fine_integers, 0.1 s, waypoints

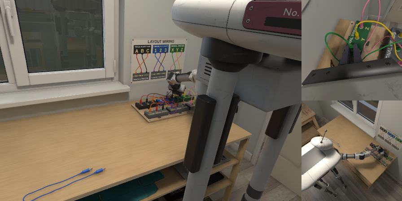R 926 -430 71, 36 -62 -69, -86 -50 0, 11. Base. Camera -133 454 616, 78 -47 -41, -49 -87 7
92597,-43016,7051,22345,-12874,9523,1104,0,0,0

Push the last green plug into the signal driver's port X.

92584,-43040,6850,22436,-12976,9469,0,30,0,-2
